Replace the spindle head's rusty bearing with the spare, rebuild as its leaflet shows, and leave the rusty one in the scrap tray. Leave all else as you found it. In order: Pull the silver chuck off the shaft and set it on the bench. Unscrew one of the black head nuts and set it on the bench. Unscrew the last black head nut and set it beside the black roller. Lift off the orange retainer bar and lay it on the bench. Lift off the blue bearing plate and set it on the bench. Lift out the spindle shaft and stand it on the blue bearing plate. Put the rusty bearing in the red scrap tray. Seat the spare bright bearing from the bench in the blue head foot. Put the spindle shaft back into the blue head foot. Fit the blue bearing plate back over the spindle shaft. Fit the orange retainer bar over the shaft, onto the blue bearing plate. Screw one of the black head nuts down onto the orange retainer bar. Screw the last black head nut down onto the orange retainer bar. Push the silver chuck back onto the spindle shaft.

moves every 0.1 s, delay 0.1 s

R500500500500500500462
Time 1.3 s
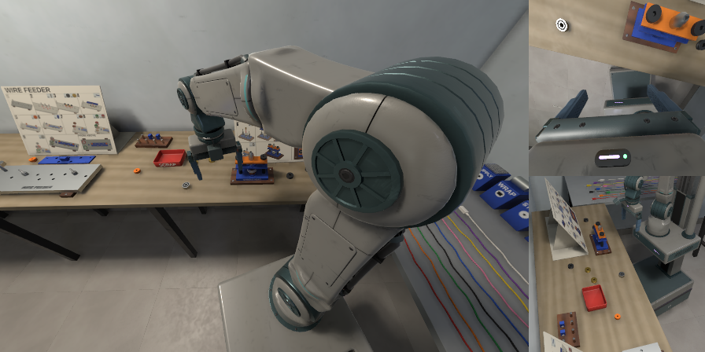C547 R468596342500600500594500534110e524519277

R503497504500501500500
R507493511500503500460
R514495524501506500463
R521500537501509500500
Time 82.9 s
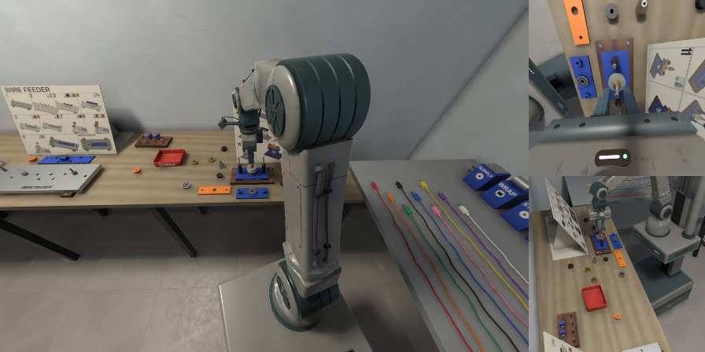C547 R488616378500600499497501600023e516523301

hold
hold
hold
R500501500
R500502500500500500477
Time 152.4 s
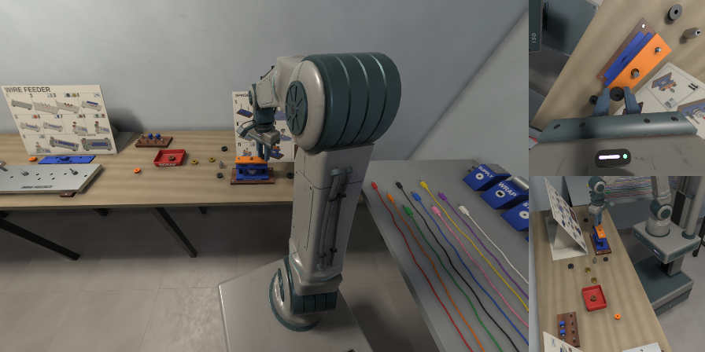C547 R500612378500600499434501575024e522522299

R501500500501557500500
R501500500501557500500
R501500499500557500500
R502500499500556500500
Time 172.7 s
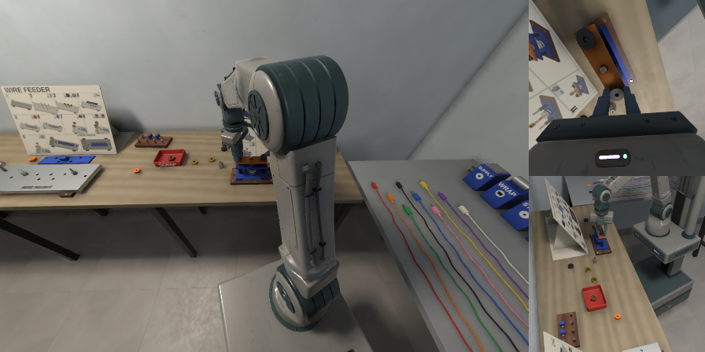C547 R476612378500600499466500406024e511524302

R500500499500500500510
hold
R500500500500497500500
R500500501500477500500
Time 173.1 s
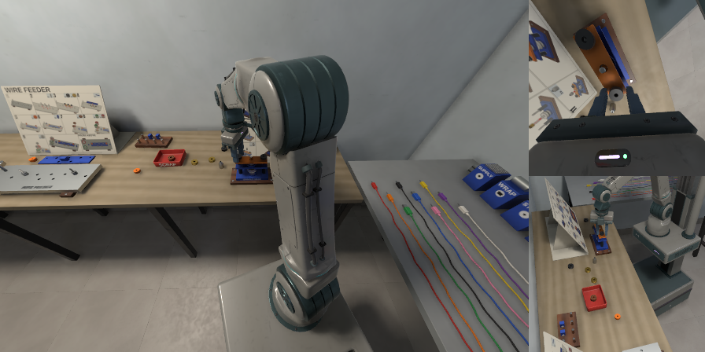C547 R476612377500600499466500406034e511524302

R500500501500456500500
R500500500500446500500
R501500500500444500500
R500500500500444500500
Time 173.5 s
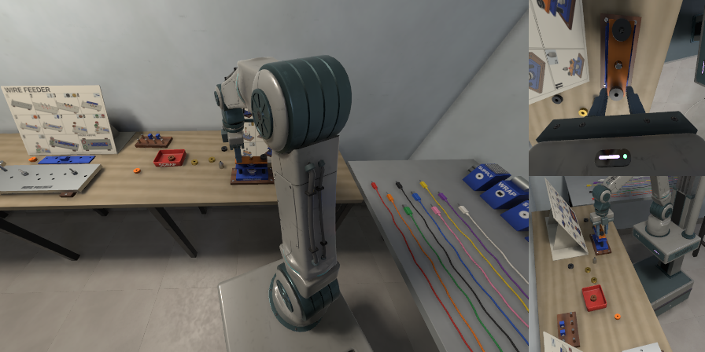C547 R476612378501600500530499404034e512524302

R500500500499444500500
R500500500499444500500
R500500500500444500500
R500500500500444500500
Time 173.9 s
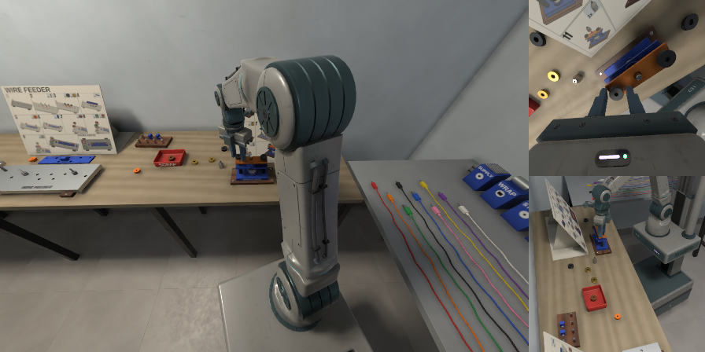C547 R476612378500600499591499458034e513524303

R500500500500445500500
R500500500500445500500
R500500500500444500500e507500504
R501500500500444500500
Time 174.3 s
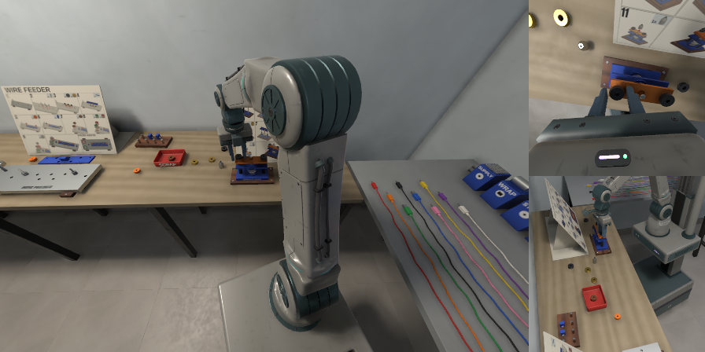C547 R476612378500600500592500539034e515524304

R501500500499444500500
R500500499500444500500
R500500501500444500500
R500500500500444500500
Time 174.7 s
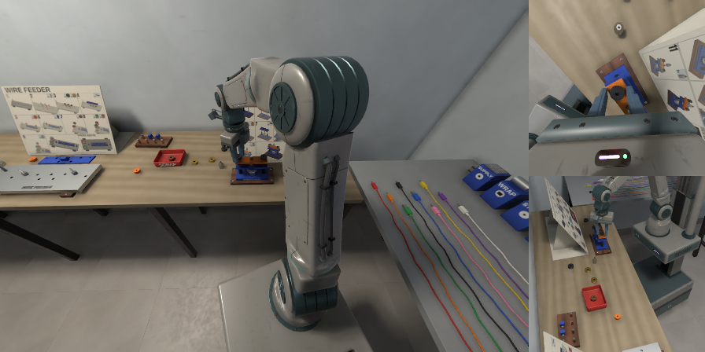C547 R476612377500600500532500595034e517524305

R500500500500444500500
R500500500500445500500
R500500500500445500500
R500500500500444500500
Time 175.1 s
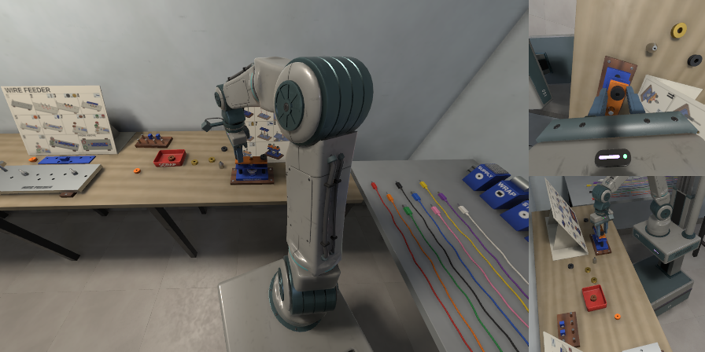C547 R476612378500600499452501588034e519525306

R500500500500444500500
R500500500500444500500
R500500500500448500500
R500500500500467500500
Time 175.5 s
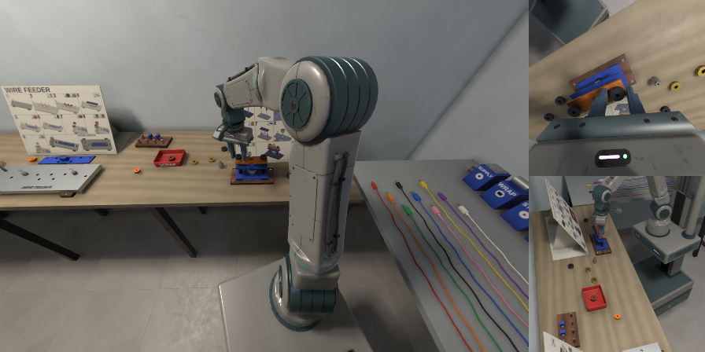C547 R476612378500600500403501523034e521525307

hold
hold
R500500500500500500466
hold
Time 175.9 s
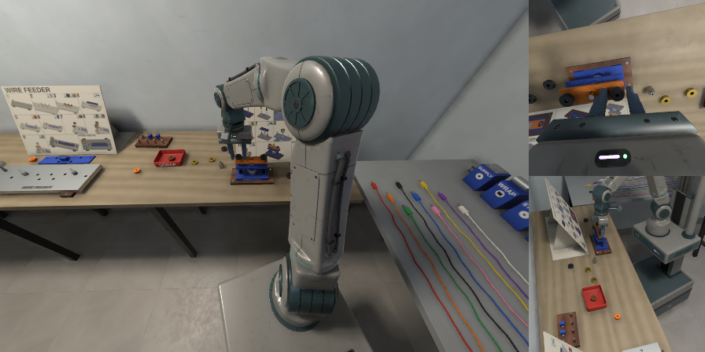C547 R476612378500600500400500504034e522525308

hold
hold
R501500500500504500500
R501500500500524500500
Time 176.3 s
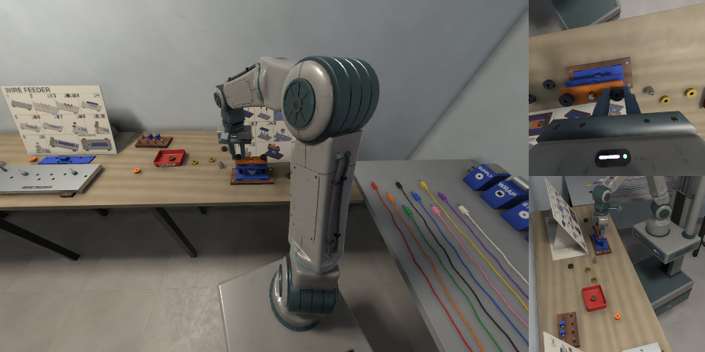C547 R476612378500600500400500504024e522525308

R501500500500545500500
R501500500500554500500
R501500500500556500500
R501500500500556500500
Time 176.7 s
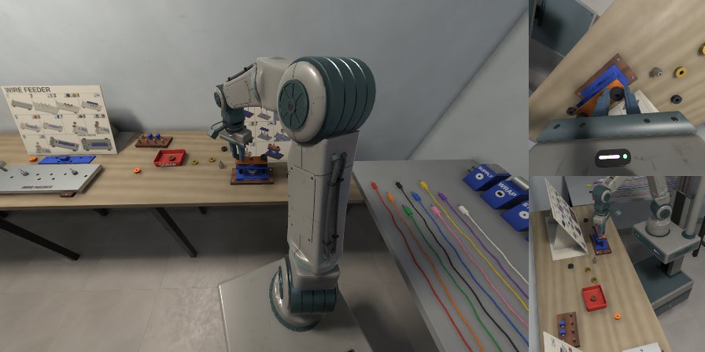C547 R476612378500600499423501563024e520525307

R501500500500556500500
R501500499500556500500
R501500499500556500500
R501500499500556500500
